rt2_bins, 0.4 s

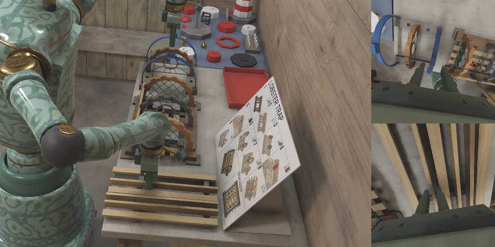R 456 -291 36, 0 0 -100, 0 -100 0, 18. L 479 271 220, 0 0 -100, 0 -100 0, 40. Base. Camera 506 -1212 956, 3 80 -60, 100 3 9

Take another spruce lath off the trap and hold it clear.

0 127 137 183 133 129 160 213 128 128 128 128 128 128 162 128 128 128
